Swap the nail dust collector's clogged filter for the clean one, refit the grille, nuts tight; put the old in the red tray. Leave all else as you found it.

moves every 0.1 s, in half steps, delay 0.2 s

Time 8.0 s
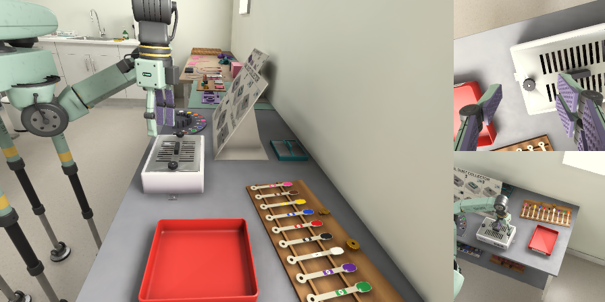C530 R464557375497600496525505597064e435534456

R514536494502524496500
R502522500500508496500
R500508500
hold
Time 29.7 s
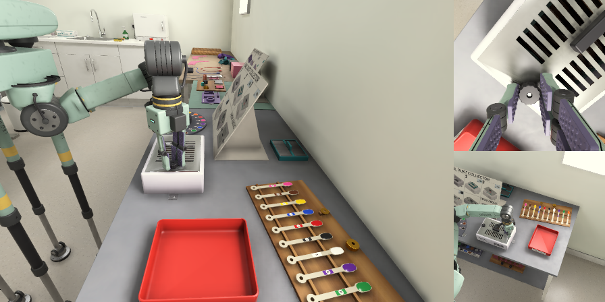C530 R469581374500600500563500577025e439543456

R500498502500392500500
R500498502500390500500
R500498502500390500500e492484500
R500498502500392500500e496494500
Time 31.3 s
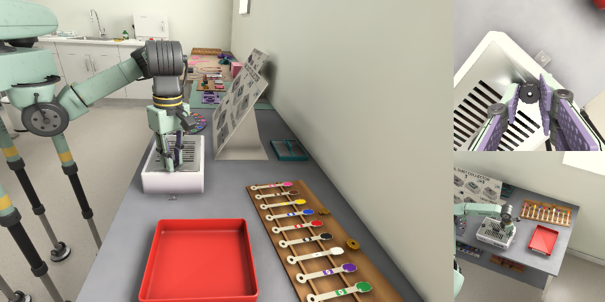C530 R469581374500600500441500420024e434533456

R498496500500390500500e498494498
R498496500500390500500e500500500
R498496500500390500500e500500500
R498494500500388500500e502504500
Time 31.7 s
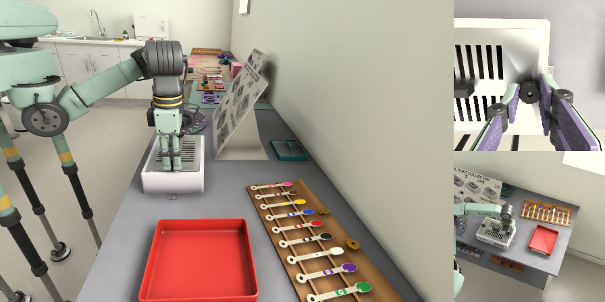C530 R469581374500600500520500402024e434533456

R498494500500388500500
R498494500500396500500e500498498
R500494500500436500500
Re506510500
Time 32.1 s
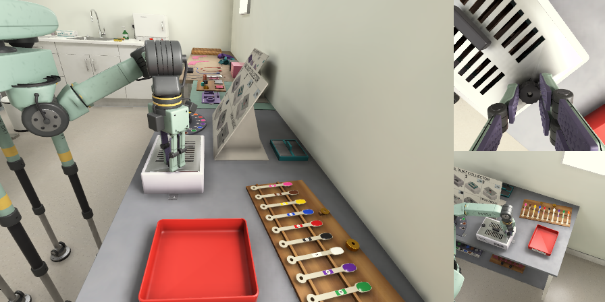C530 R469581374500600500586500449024e434532456

R500494502500496500500
hold
hold
R500500500
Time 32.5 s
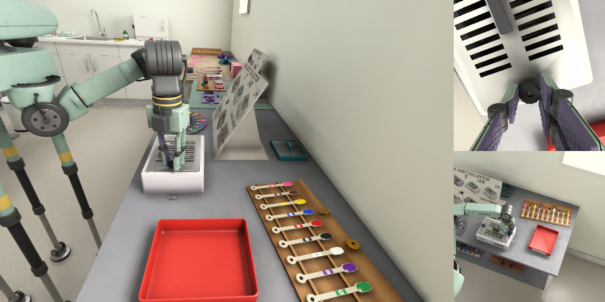C530 R469581374500600500597500475024e435534456

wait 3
R500498502500528500510
R500496502500558500508
R500496500500584500500
R500500500500600500500
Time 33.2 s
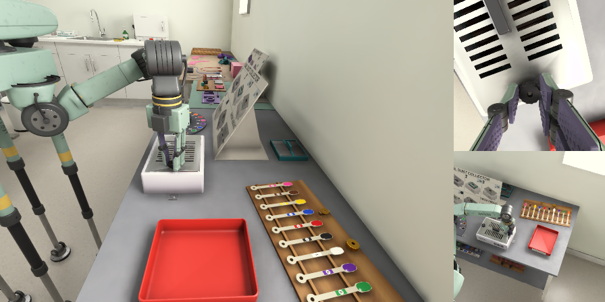C530 R469581374500600500596500473024e435535456

R500500500500608500500
R498500500500608500500e506512498
R500500498500612500500
R500502500502612500500e500498498
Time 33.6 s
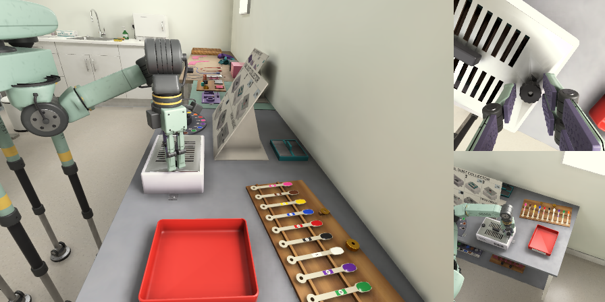C530 R469580374500600500551500414032e438541456

R500502500500612500500e500500500
R500500500500612500500e496492502
R500500500500612500500
R500500500500610500500e500500500
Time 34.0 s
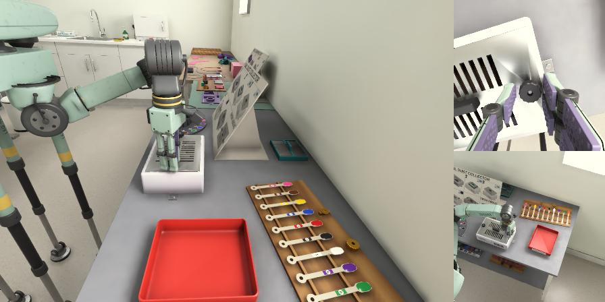C530 R469580374500600500470500405032e439542456

R500500500500610500500e500500500
R500500500500610500500e496492502
R500502500500610500500e498498502
R500500500500610500500e502508502
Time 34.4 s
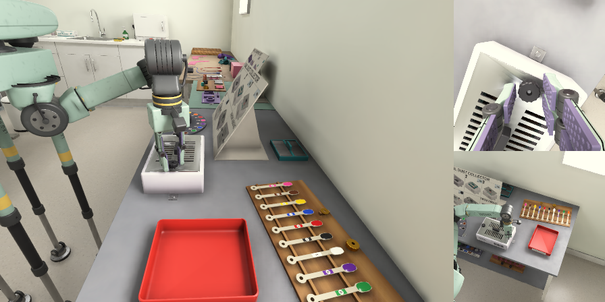C530 R469580374500600500414500449032e439542456

R500500500500610500500e500502500
R500500500500608500500e500500500
R500500500500610500500e498494500
R500500500500612500500
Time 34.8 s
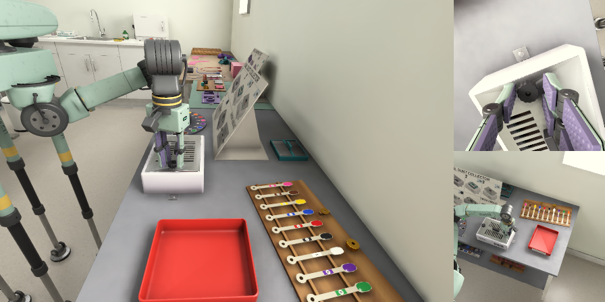C530 R469580374500600500408500540032e439542456

R500500500500610500500e500500500
R500502500500610500500e500500500
R500500500500610500500e496490500
R500500500500610500500e500502500
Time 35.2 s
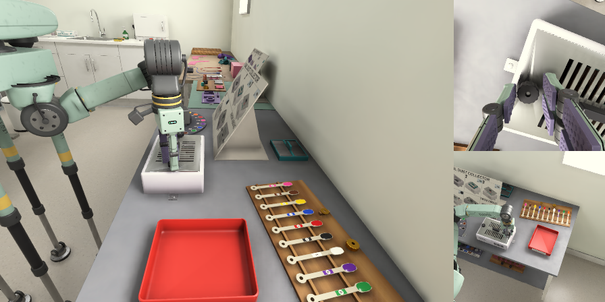C530 R469580374500600500458500591032e439542456

R500500500500612500500e500500500
R500502500500604500500e500500500
R500500500500566500500
R500500500500524500500
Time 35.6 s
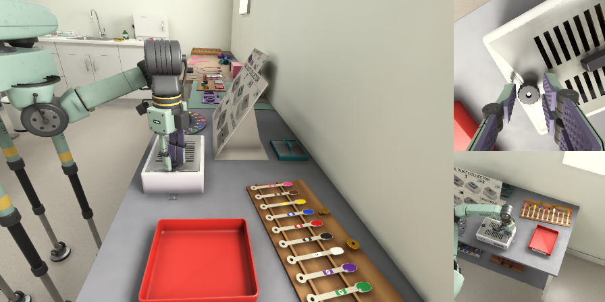C530 R469581374500600500547500588032e439542456

hold
hold
R500500500500496500483
R500500500500488500500
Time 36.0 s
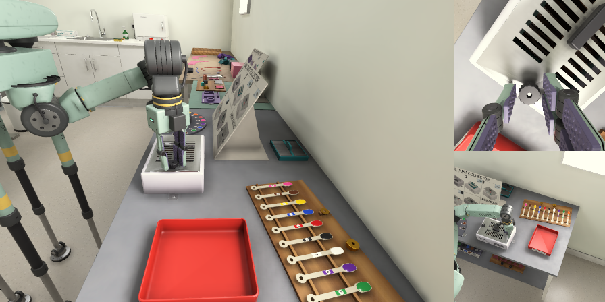C530 R469581374500600500571500570032e439543456

R500500500500470500500
R500500500500450500500
R500500500500422500500
R500498502500400500500e482458500
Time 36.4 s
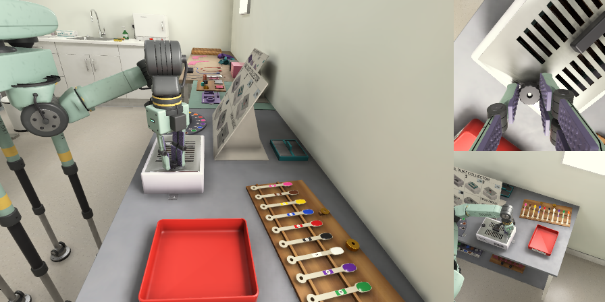C530 R469581374500600500563500578024e438542456

R500498502500392500500
R500498502500390500500e492482498
R500498502500392502500
R500498502500390502500e500500500
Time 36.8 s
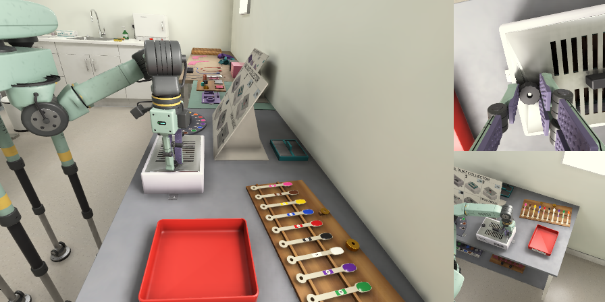C530 R469581373500600500510500600023e435534456

R500498504502388500500e502504500
R500498504502390500500e502506500
R500498504502388500500e498496500
R498498504502388500500e500500500
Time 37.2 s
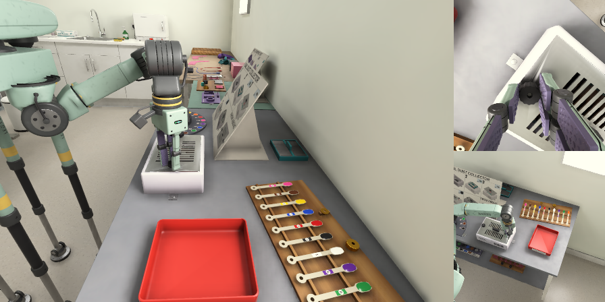C530 R469581373500600499426500568023e435534456

R498496504502388500500e498494500
R498496504500390502500e500498500
R498496504500390502500e496494500
R498496504502390502500e500498498
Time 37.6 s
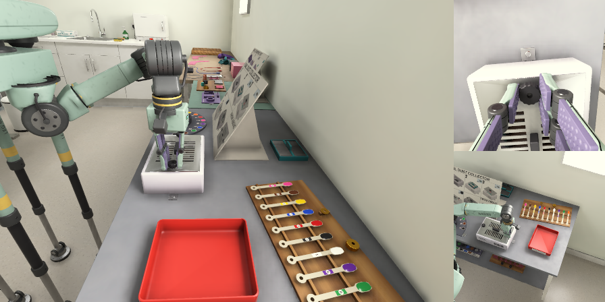C530 R469581373500600500400500490023e435534456

R496496504502390502500e504506500
R496496504500390502500e502502500
R496496502500390502500e500500500
R496496502500390502500e498496498
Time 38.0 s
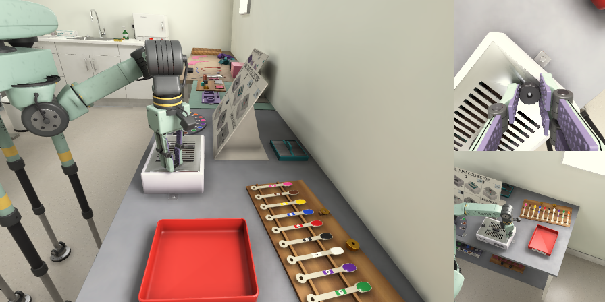C530 R469581373501600500440500420023e435534456

R496496502500390502500e500500500
R496496502500388502500e498498500
R496494500500390502500e504506500
R496494500500390502500e500498500
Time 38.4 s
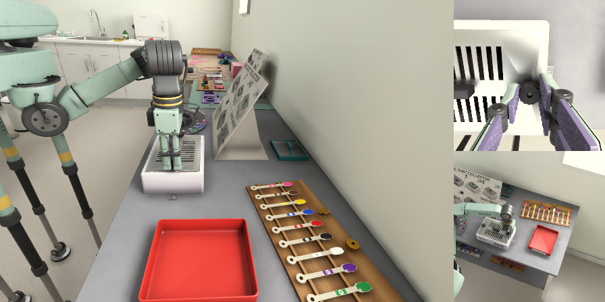C530 R469580374501600500519500402023e434533456

R496494500500392500500e500500500
R498498500500396500500e498496498
R500500500500436502500
R500500500500476500500
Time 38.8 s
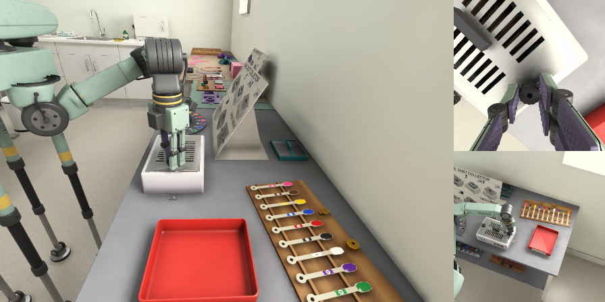C530 R469580374500600500585500448023e434533456

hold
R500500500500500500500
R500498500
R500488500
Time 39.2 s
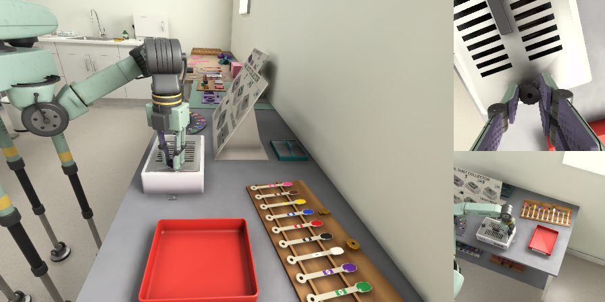C530 R469580374500600500597500474023e434532456

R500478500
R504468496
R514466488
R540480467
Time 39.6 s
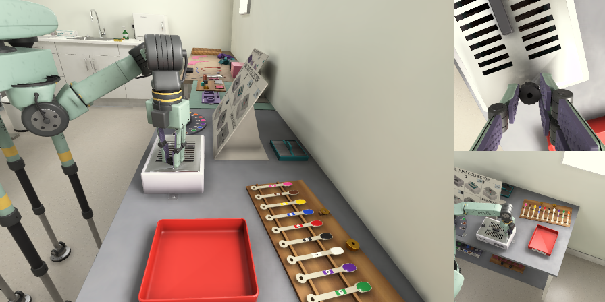C530 R469577374500600500597500474023e434531456

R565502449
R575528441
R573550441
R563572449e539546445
